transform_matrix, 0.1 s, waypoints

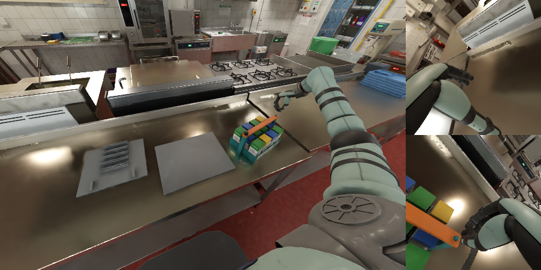R 499 -620 186, -9 0 -100, 99 6 -9, 10, tips 12 30 105, 18 52 104, 3 51 103. L 420 505 335, 0 0 -100, -77 -64 0, 81, tips 13 10 103, 18 -89 104, 3 -90 105. Base. Head -22 41. Camera 108 -30 568, 65 -28 -71, -37 -93 3
right matrix: -0.057 0.995 -0.087 0.499 0.998 0.057 0.002 -0.620 0.006 -0.087 -0.996 0.186; gripper: 0.010; thumb: 0.012 0.030 0.105; index: 0.018 0.052 0.104; middle: 0.003 0.051 0.103
left matrix: 0.640 -0.768 0.001 0.420 -0.768 -0.640 0.001 0.505 0.000 -0.001 -1.000 0.335; gripper: 0.081; thumb: 0.013 0.010 0.103; index: 0.018 -0.089 0.104; middle: 0.003 -0.090 0.105
base: 0.000 0.000 0.000
head: -0.384 0.716

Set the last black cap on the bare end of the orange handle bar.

right matrix: -0.057 0.995 -0.087 0.499 0.998 0.057 0.003 -0.622 0.008 -0.087 -0.996 0.185; gripper: 0.000; thumb: 0.013 0.043 0.101; index: 0.018 0.047 0.103; middle: 0.004 0.045 0.100
left matrix: 0.631 -0.776 0.001 0.420 -0.776 -0.631 0.000 0.502 0.001 -0.001 -1.000 0.336
head: -0.381 0.716
